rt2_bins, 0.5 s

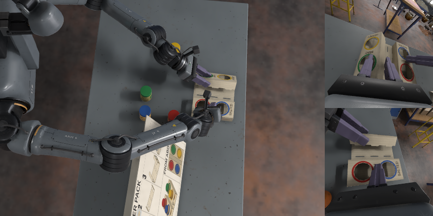R 729 -64 53, 34 58 -74, 93 -12 34, 0. L 711 52 46, 78 -29 -56, -17 -95 26, 34. Base. Camera 460 -774 1965, 4 35 -94, 100 -4 2

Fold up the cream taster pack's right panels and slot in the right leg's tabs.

0 128 128 128 128 128 128 255 128 128 128 128 127 128 221 128 128 128
